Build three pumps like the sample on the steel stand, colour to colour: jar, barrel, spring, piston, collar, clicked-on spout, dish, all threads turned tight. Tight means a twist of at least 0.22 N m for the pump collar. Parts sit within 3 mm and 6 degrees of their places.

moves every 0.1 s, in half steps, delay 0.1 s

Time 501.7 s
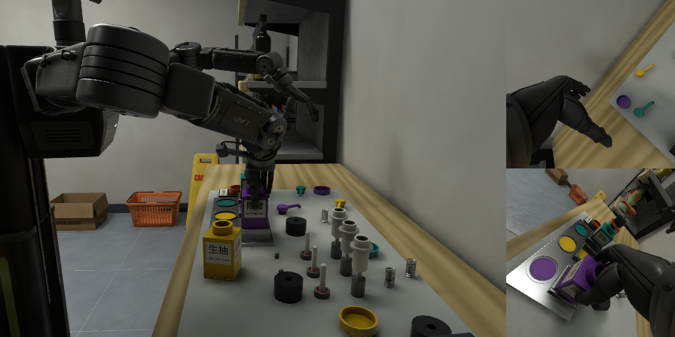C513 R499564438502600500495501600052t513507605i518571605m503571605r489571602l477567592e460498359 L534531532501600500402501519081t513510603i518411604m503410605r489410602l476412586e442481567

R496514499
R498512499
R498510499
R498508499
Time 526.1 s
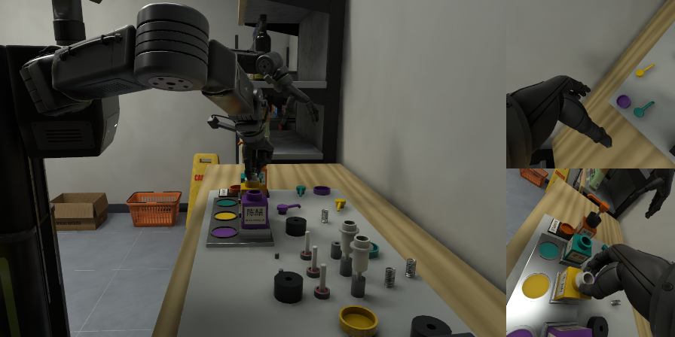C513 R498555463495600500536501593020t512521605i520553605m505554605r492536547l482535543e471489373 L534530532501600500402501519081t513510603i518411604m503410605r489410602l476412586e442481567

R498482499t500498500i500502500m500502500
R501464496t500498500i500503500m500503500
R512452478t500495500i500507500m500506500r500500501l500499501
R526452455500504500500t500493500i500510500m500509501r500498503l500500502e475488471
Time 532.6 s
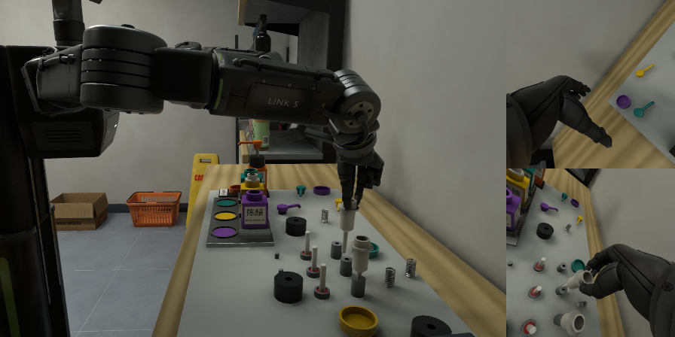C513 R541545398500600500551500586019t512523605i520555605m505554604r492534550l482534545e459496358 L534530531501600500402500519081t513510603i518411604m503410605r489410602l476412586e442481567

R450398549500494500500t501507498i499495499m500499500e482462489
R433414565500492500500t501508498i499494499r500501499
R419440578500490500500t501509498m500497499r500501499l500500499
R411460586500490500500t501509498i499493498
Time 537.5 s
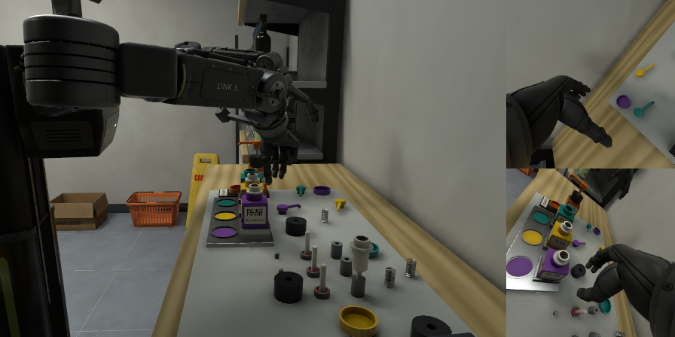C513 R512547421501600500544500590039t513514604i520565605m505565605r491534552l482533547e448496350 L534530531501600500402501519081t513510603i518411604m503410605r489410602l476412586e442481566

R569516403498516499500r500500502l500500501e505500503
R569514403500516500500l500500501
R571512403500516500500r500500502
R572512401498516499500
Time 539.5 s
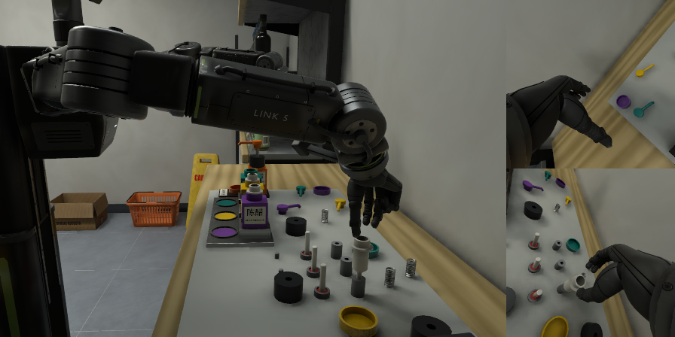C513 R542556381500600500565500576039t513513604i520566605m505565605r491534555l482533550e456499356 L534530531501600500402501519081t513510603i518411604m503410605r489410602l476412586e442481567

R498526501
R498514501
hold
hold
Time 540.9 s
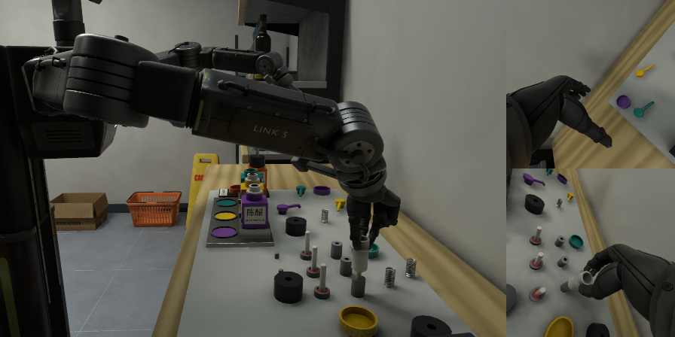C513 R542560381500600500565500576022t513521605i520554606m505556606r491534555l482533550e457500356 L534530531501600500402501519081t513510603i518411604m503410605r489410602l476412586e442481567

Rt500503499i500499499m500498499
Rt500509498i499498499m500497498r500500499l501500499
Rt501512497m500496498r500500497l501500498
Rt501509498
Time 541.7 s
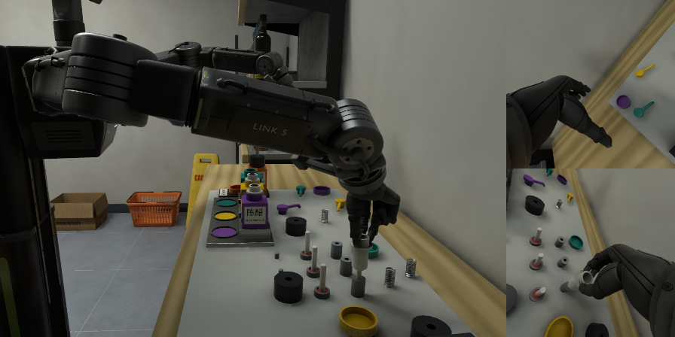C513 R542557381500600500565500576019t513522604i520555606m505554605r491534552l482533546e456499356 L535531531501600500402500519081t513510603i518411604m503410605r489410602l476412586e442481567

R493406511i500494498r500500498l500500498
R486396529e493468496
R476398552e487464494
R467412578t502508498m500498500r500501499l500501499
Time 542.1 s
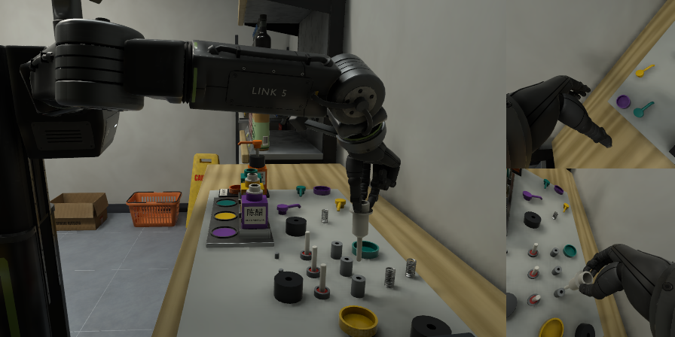C513 R541541385500600500565500576019t512522605i521553605m505553605r491534550l482533545e454494354 L535530531501600500402500519081t513510603i518411604m503410605r489410602l476412586e442480567

R458428594t502510498r500501499
R453446608t502511497m500497499r500501498
R451458613i498494498l500501499
R450470617i498493498m499496498r500501499
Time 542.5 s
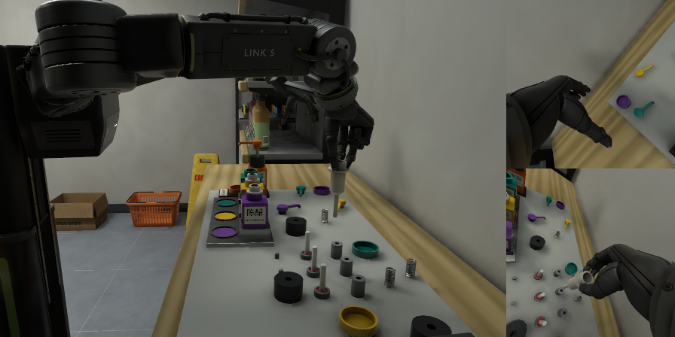C513 R533531402500600499565500576018t513523604i521554605m506554605r492535548l482534544e452491353 L534530531501600500402500519081t513510603i518411604m503410605r489410602l476412586e442481566

R450476619502500501500r500501499e515478514
R450482619e518476517
R448488619e523472523
R447494621e530472529
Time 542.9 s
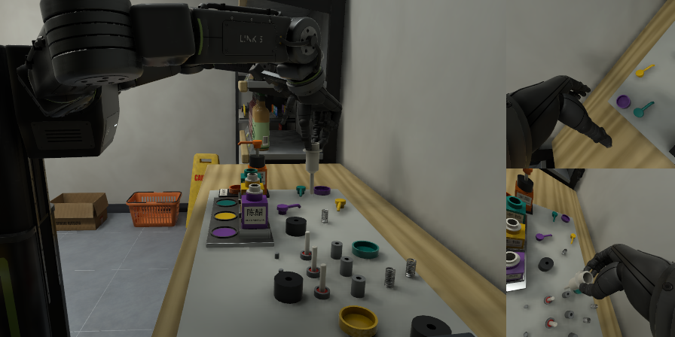C513 R525528422500600500566500575018t513523604i520554605m505553605r492536547l481535543e454487356 L534530531501600500402500519081t513510603i518411604m503410605r489410602l476412586e442480566

R448496619e536472536
R450498619e540468544
R450498619e542466551
R448500619e546464560
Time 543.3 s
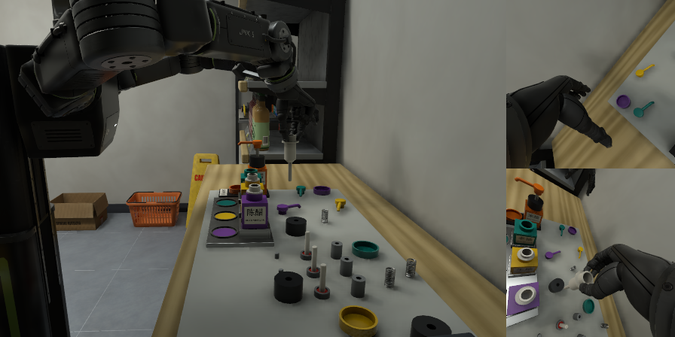C513 R516527443500600500566500575018t513523604i520554605m505553605r492536547l481535543e460482362 L534531532501600500402500519081t513510603i518411604m503410605r489410602l476412586e442480566

R448500619e547462566
R447500621
R447502621
R448504619
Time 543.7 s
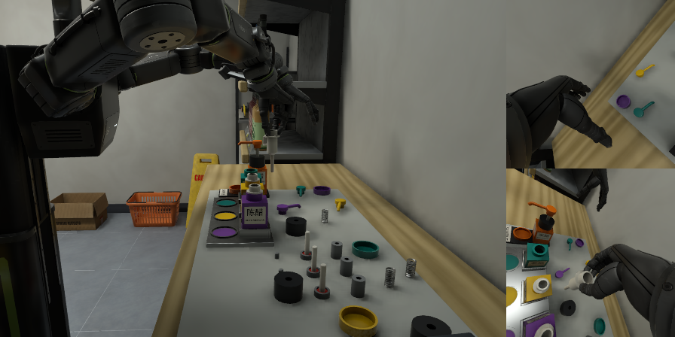C513 R508528463500600499566500575018t513523604i520554605m505553605r492536547l481535543e468475375 L534530532501600500402501519081t513510603i518411604m503410605r489410602l476412586e442480567

R449506615e543470596
R453508606e536474592
R459510591
R470512567m501497499
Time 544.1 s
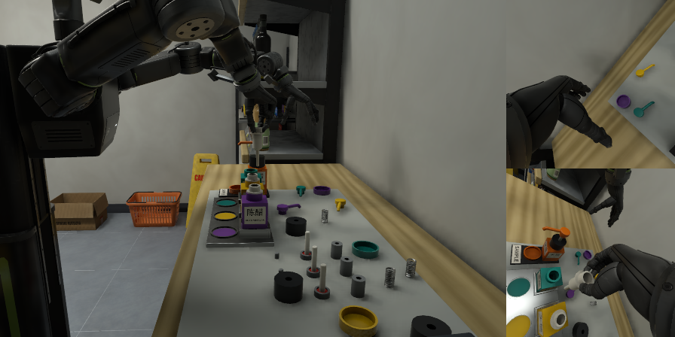C513 R500529482500600499566500575018t513523604i520554605m505553605r492536547l481535543e474470391 L534531532501600500402501519081t513510603i518411604m503410605r489410602l476412586e442480567

R480514544t501508498m501498500
R488510522t501507499i499494499m501499500
hold
hold
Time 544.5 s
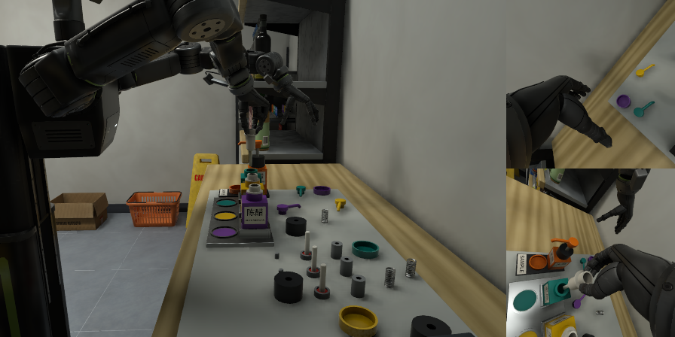C513 R497531488500600500566500576019t513522605i520554606m506554605r492536547l481535543e476470396 L534531532501600500402501519081t513510603i518411604m503410605r489410602l476412586e442480567

Rr500500501
R498500499
hold
R498508499
R498522499499500502500
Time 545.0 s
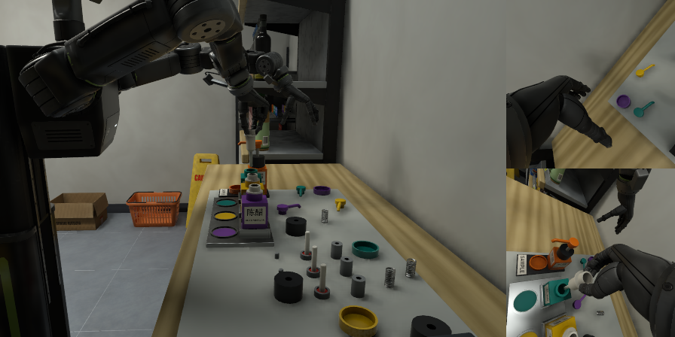C513 R497532488500600500565500576019t513522605i520554606m506554605r492536548l481535543e476470396 L534531532501600500402501519081t513510603i518411604m503410605r489410602l476412586e442481567

R498542499
R500560500
R498564499e515528512
R498554499
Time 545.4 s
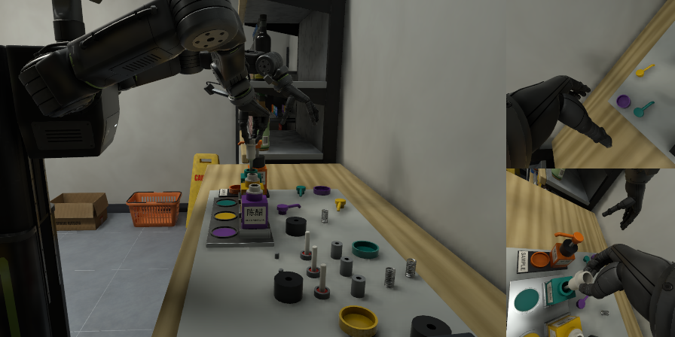C513 R497540488499600500566501576019t513522605i520554606m506554605r492536548l481535543e478475398 L534531532501600500402501519081t513510603i518411604m503410605r489410602l476412586e442480567

R496538499
R496524501
R496522499
R498528499
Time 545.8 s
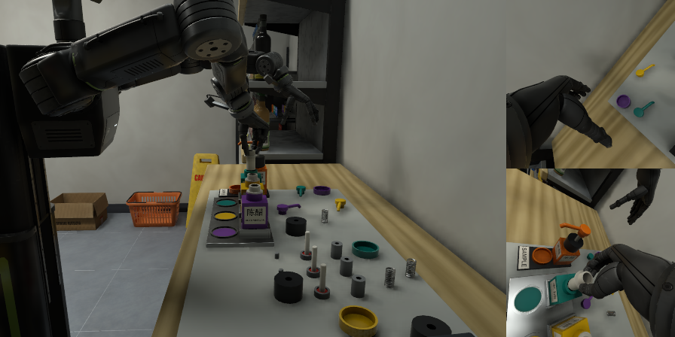C513 R497546488499600500565501576019t513522605i520554606m506554605r492536548l481535543e480477399 L534531532501600500402501519081t513510603i518411604m503410605r489410602l476412586e442480567

R499534498
R496540499
R496538499
R496530499
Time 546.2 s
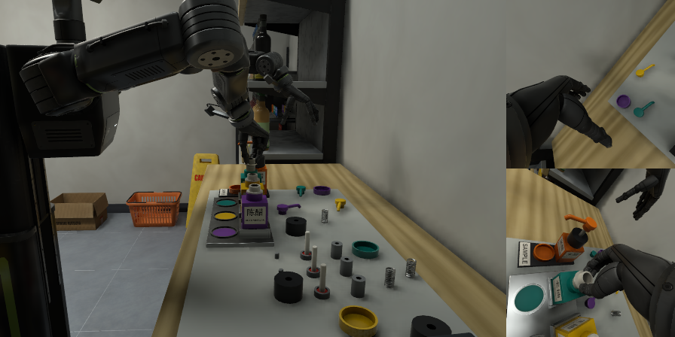C513 R497553488499600500565501576019t513522605i520554606m506554605r492536548l481535543e481482399 L534531532501600500402501519081t513510603i518411604m503410605r489410602l476412586e442480567

R498518499t502508498l501500501
hold
hold
hold
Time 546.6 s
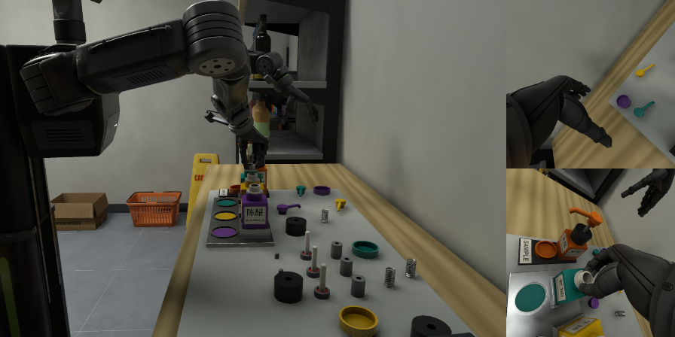C513 R497555488499600500565501576019t513523605i520554606m506554605r492536548l482535544e482483400 L534531532501600500402501519081t513510603i518411604m503410605r489410602l476412586e442480567

hold
hold
R499500498
R499500496
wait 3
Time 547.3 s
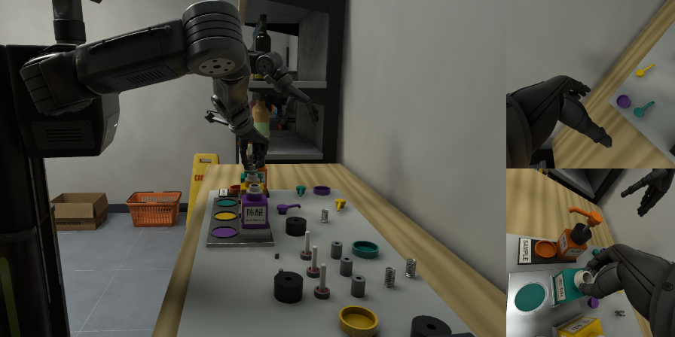C513 R497555488499600500565501576019t513523605i520554606m506554605r492536548l482535544e482483399 L534530532501600500402501519081t513510603i518411604m503410605r489410602l476412586e442480567

Rt501506499i500496499
Rt500502500i500499500m500499500
Rt500499500i500501500m500501500
Rt500499500i499501500m500502500
R496490499t500498500i500502500m500503500
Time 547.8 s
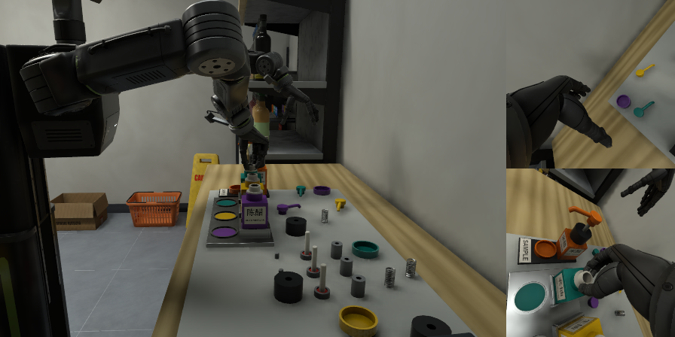C513 R497555488499600500565501576021t513521605i520555606m506554605r492536548l482535544e482483399 L534531532501600500402501519081t513510603i518411604m503410605r489410602l476412586e442480567

R496480499t500498500i500503500m500503500
R498474499t500495500i500507500m500506500r500500501l500500501
R498476499t500492500i500510500m500509500l500498502e495482503
R498484499t500494500i500508499r500497503l500499502
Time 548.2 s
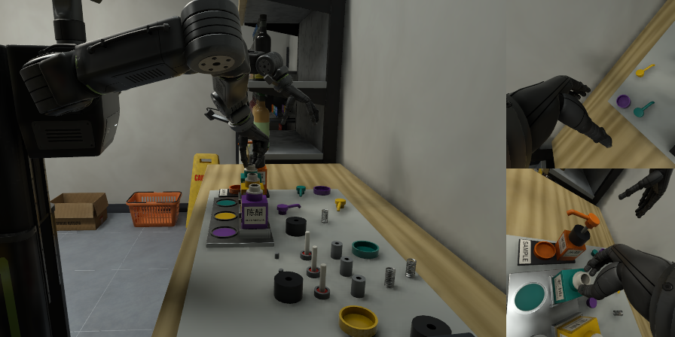C513 R497552488499600500566501576029t513518605i520560606m506559605r492536549l482535544e481481399 L534531532501600500402501519081t513510603i518411604m503410605r489410602l476412586e442480567

Ri500504499r500498503
Rr500499503l501498503
Rr500500502
Rr500500502l501499502
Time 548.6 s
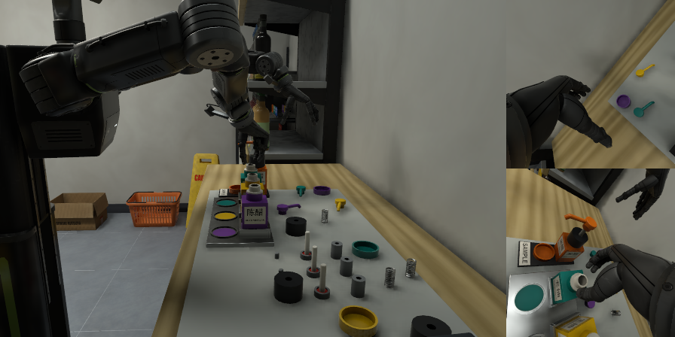C513 R497551488499600500565501576040t513513605i520566605m506565605r492534552l482533547e481480399 L534531532501600500402501519081t513510603i518411604m503410605r489410602l476412586e442480567

Rr500500502l500500501
Rt500499500i500501501
Rt500494500i499507501m499491496
Rt500486501i496515501m498478483
Rt500480499i495520499m499473467r500500501l500500501
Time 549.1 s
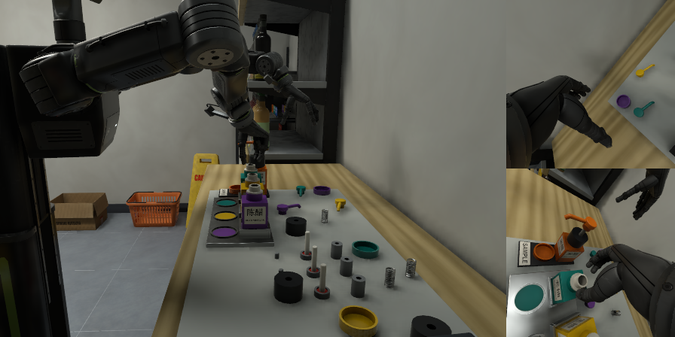C513 R497551488499600500565501576044t513508605i519573607m504556600r492534554l482532549e481480399 L534531532501600500402501519081t513510603i518411604m503410605r489410602l476412586e442480567

Rt500482498i495516497m500482467
Ri496509497m501492477l500501501
Rm501498488
Rm501499493
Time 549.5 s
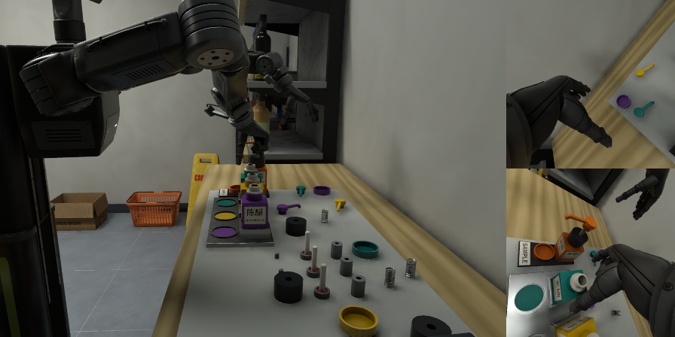C513 R497551488499600500565501576060t513490604i513589604m505537566r492534555l482533550e481480399 L534531532501600500402501519081t513510603i518411604m503410605r489410602l476412586e442480567

hold
Rt500501500i500495501
R508494492t500506501i500486502
R524488481t500512501i500482502
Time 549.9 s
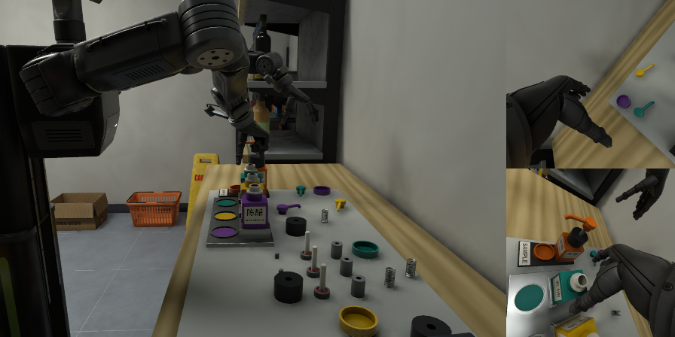C513 R498551487499600500565501576056t513492604i513584605m506537562r492534555l482533550e481480399 L534531532501600500402501519081t513510603i518411604m503410605r489410602l476412586e442480567

R548494467t500515501i500485501
R568506454t500513500i500488500
R585522444t500512500i500489500
R595534438501500498500t500513500i500493500e498526475
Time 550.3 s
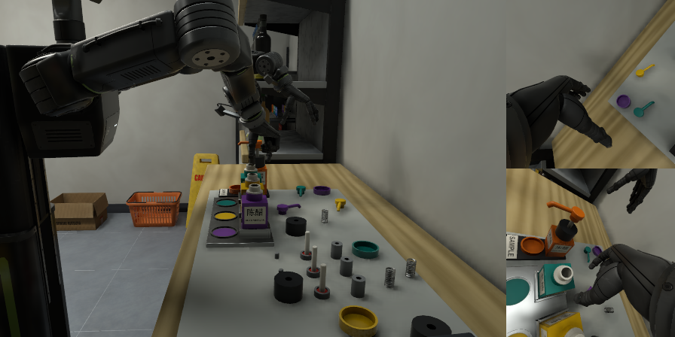C513 R506551482499600500565501576033t513506605i513567606m506537562r492534555l482533550e480481395 L534530532501600500402501519081t513510603i518411604m503410605r489410602l476412586e442480567

R598542435t500511500i500495500e501528482
R600546434t500502500i500497500
R598546435
R597548437t500502500
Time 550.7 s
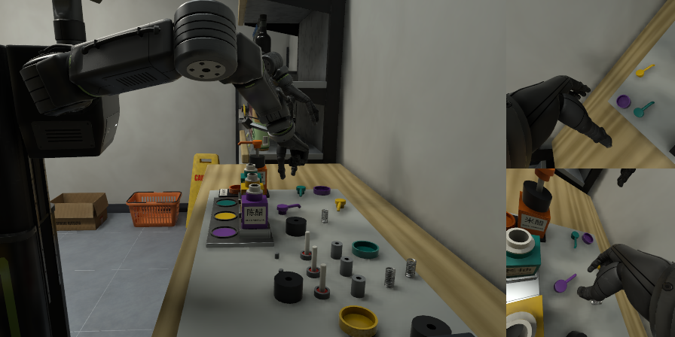C513 R526559470499600500565501576021t513515605i513560606m506537562r492534555l482533550e480487390 L534531532501600500402501519081t513510603i518411604m503410605r489410602l476412586e442480567

R588544441t500504499i500496499
R578540448t500501500i500499500
R558532460t500501500
R543522472t500504499i500496499r500500499l500500499
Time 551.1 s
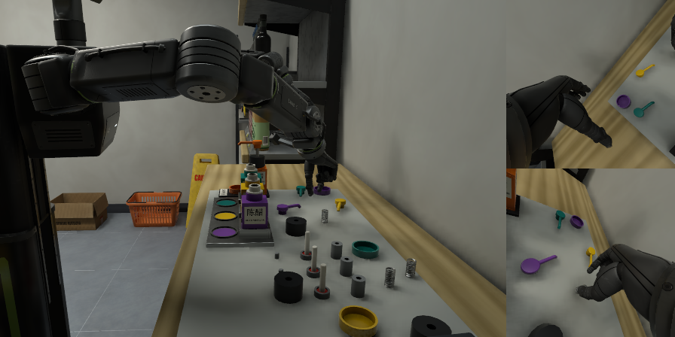C513 R540567461499600500565501576018t513517604i513559605m506537562r492534555l482533550e481496390 L535531532501600500402501519081t513510603i518411604m503410605r489410602l476412586e442480567

R523512483t500502500i500501500r500501500l501500500
Rr500500501
R501500498501500498500r500500501
hold
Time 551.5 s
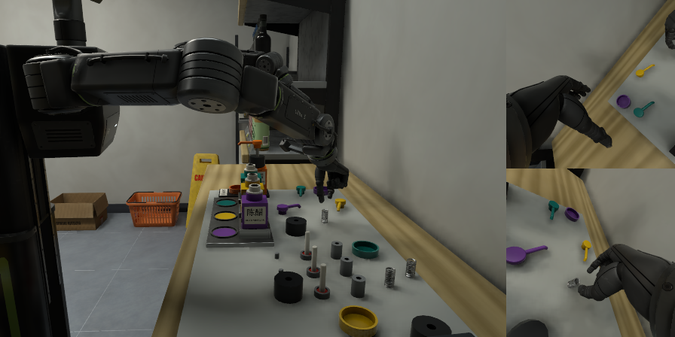C513 R544568459500600500565500576017t513519604i513560605m506537562r492534556l483533550e481498390 L534530532501600500402501519081t513510603i518411604m503410605r489410602l476412586e442480567

hold
R496512501
R496526501
R495540503
R495544503e507518514
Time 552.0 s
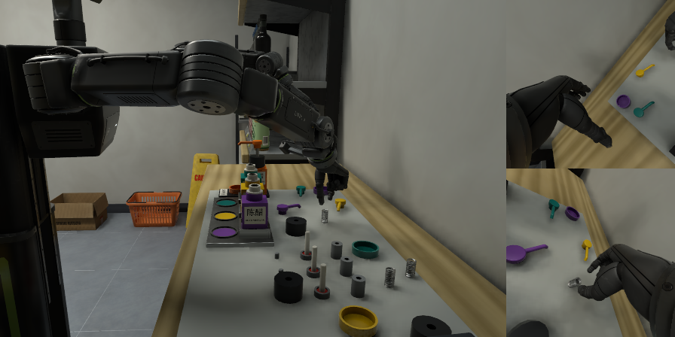C513 R544571459500600500565500576017t513519604i513560605m506537562r492534556l483533550e481500391 L534530532501600500402501519081t513510603i518411604m503410605r489410602l476412586e442480567

R496538501e506514516
R496524501e505512514
Re502510507
R496502499
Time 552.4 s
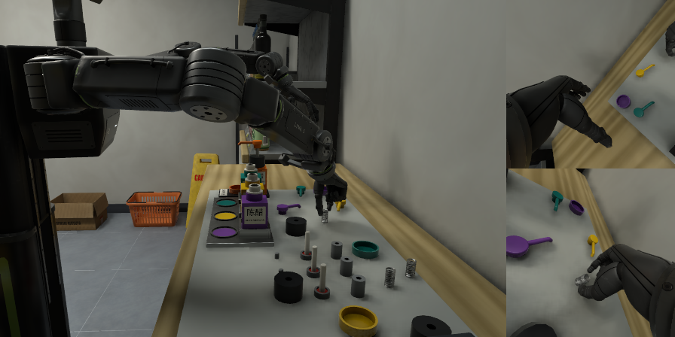C513 R543577459500600500565500576017t513519604i513560605m506537562r492534556l483533550e482502392 L534531532501600500402501519081t513510603i518411604m503410605r489410602l476412586e442480567

hold
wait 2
Rt500503500i500497500
Rt500505500i500495500
hold
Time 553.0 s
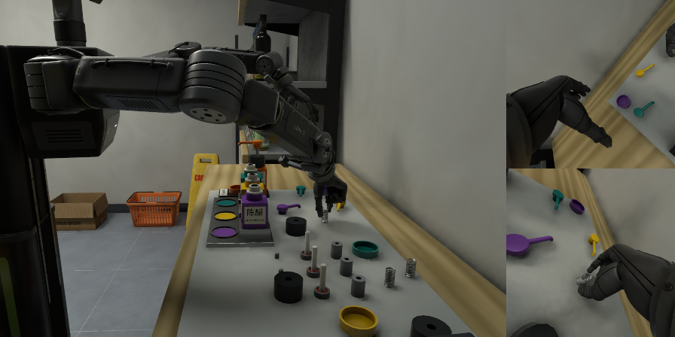C513 R543578459500600500565500576015t513520604i513559605m506537562r492534556l483533550e482502392 L534530532501600500402501519081t513510603i518411604m503410605r489410602l476412586e442481567

Rt500505500i500495500
Rt500504500i500495500
Rt500504500i500495500
Rt499504500i500495500
